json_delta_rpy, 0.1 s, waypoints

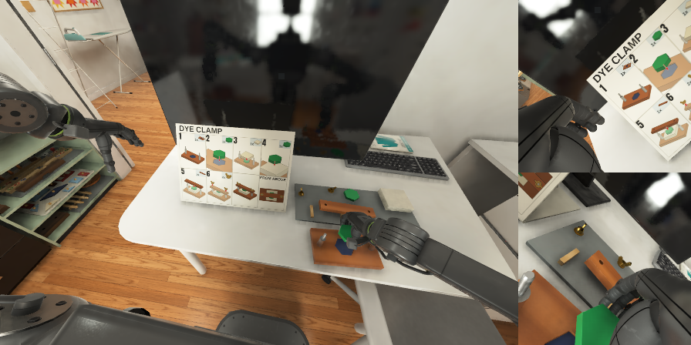R 415 -214 68, 0 0 -100, 99 12 0, 47, tips 13 10 105, 18 70 106, 3 70 105, -11 70 102, -23 67 92. L 403 401 303, 0 0 -100, -100 0 0, 81, tips 13 10 103, 18 -89 104, 3 -90 105, -11 -90 102, -24 -88 86. Base. Camera 132 14 584, 69 12 -72, 17 -99 0

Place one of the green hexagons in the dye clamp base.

{"right": {"position": {"x": -18.1, "y": 0.3, "z": -10.6}, "rotation": {"roll": 0.1, "pitch": 0.1, "yaw": 0.2}, "grip": 0.41, "thumb": {"thumb_x": -0.5, "thumb_y": 15.0, "thumb_z": -2.0}, "index": {"index_x": -0.2, "index_y": -8.3, "index_z": -1.0}, "middle": {"middle_x": 0.0, "middle_y": -4.4, "middle_z": -0.7}, "ring": {"ring_x": 0.3, "ring_y": -2.7, "ring_z": -0.2}, "little": {"little_x": 0.1, "little_y": -0.1, "little_z": 0.0}}, "left": {"position": {"x": 0.0, "y": 0.3, "z": 0.0}, "rotation": {"roll": 0.0, "pitch": -0.1, "yaw": 0.0}}, "base": {"forward": -0.1, "left": 0.0, "turn_left": 0.0}}
